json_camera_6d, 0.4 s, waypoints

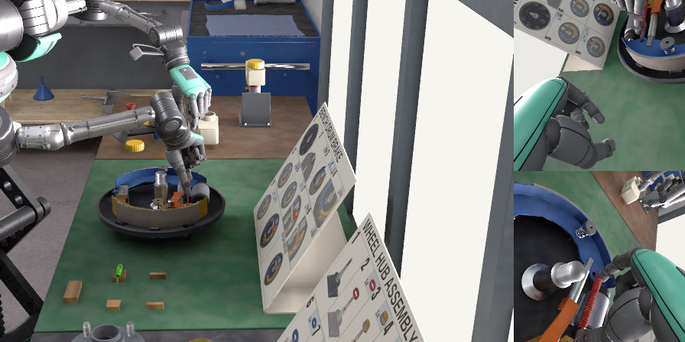R -148 24 1712, 24 89 38, -5 -38 92, 46, tips 15 5 124, 15 87 125, 6 45 63, -10 43 56, -22 42 51. L -166 -115 1923, -3 92 40, -68 -31 66, 11, tips 15 -28 125, 15 -66 125, 6 -44 74, -10 -40 66, -21 -39 60. Base. Camera 800, 2 -92 -39
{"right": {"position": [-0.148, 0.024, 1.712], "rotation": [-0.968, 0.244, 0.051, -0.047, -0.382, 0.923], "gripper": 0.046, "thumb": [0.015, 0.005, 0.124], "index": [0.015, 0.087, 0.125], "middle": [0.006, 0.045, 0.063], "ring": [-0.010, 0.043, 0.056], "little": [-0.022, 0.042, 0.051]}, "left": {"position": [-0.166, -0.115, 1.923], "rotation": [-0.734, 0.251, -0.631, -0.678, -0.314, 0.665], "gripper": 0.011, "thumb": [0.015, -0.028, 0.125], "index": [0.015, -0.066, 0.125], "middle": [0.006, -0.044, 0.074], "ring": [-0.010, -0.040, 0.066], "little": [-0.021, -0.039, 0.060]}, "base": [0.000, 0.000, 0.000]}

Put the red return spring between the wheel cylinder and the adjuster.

{"right": {"position": [-0.147, 0.028, 1.713], "rotation": [-0.974, 0.213, 0.071, -0.013, -0.370, 0.929], "gripper": 0.031, "thumb": [0.015, 0.018, 0.124], "index": [0.016, 0.076, 0.125], "middle": [0.006, 0.044, 0.063], "ring": [-0.010, 0.044, 0.055], "little": [-0.021, 0.041, 0.052]}, "left": {"position": [-0.167, -0.115, 1.923], "rotation": [-0.734, 0.251, -0.631, -0.678, -0.314, 0.665], "gripper": 0.011, "thumb": [0.016, -0.027, 0.125], "index": [0.015, -0.066, 0.125], "middle": [0.006, -0.043, 0.074], "ring": [-0.010, -0.041, 0.066], "little": [-0.022, -0.039, 0.060]}, "base": [0.000, 0.000, 0.001]}
